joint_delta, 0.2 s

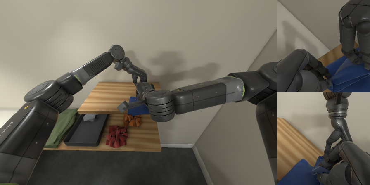R joints 110 28 -98 129 37 -83 98, 446 -3 415, 48 11 -87, 85 19 49, 0, tips 14 37 125, 23 49 125, 4 53 126, -13 47 122, -28 49 109. L joints 94 17 -73 62 112 -76 -40, 543 -10 413, 1 -9 -100, -7 99 -9, 0, tips 17 -39 124, 23 -51 126, 4 -49 124, -13 -47 121, -27 -49 109. Torso joints 399. Base. Head 0 35. Camera 81 0 707, 81 0 -58, 0 -100 0

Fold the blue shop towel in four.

R483451483483486459538500t503521492i497489495m500493496r500500500l500501500 L483516494511497499479500t500481493i497511495m500503498r500499500l500499500 B500500500
